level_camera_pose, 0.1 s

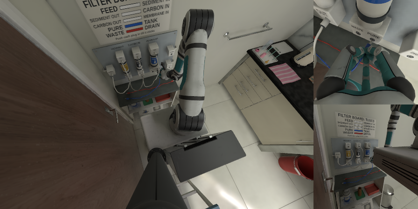R 29 825 638, -50 66 56, 81 59 3, 8, tips 0 -12 146, 9 -3 146, 5 8 145, -7 12 147, -11 -6 146. Base. Camera 1013, 0 93 36, 100 0 0
R507706410450566556581559503008t500500500i500500500m500500500r500500500l500500500 B500500500

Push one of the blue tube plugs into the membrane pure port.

R507708411449566556580559503000t500504498i493502496m497495497r504492496l507504496
